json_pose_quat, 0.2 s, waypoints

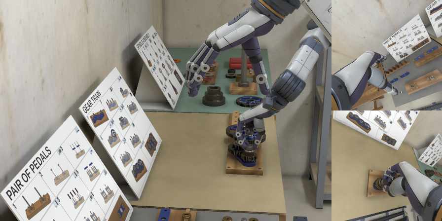R 389 -310 84, 0 0 -100, 90 -43 0, 14, tips 11 33 124, 25 62 125, 5 62 124, -9 40 59, -21 39 54. L 440 337 458, 0 0 -100, -100 0 0, 96, tips 15 12 123, 21 -106 124, 4 -106 125, -13 -107 122, -28 -104 102. Base. Camera 422 1222 727, 13 -93 -33, -99 -14 -2
{"right": {"position": [0.389, -0.310, 0.084], "rotation": [0.001, -0.846, -0.533, -0.002], "gripper": 0.014, "thumb": [0.011, 0.033, 0.124], "index": [0.025, 0.062, 0.125], "middle": [0.005, 0.062, 0.124], "ring": [-0.009, 0.040, 0.059], "little": [-0.021, 0.039, 0.054]}, "left": {"position": [0.440, 0.337, 0.458], "rotation": [0.000, 0.707, -0.707, 0.000], "gripper": 0.096, "thumb": [0.015, 0.012, 0.123], "index": [0.021, -0.106, 0.124], "middle": [0.004, -0.106, 0.125], "ring": [-0.013, -0.107, 0.122], "little": [-0.028, -0.104, 0.102]}, "base": [0.000, 0.000, 0.000]}

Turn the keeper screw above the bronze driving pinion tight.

{"right": {"position": [0.390, -0.310, 0.084], "rotation": [-0.002, -0.889, -0.457, 0.001], "gripper": 0.000, "thumb": [0.019, 0.064, 0.110], "index": [0.022, 0.048, 0.119], "middle": [0.006, 0.048, 0.118], "ring": [-0.009, 0.040, 0.058], "little": [-0.021, 0.040, 0.053]}}
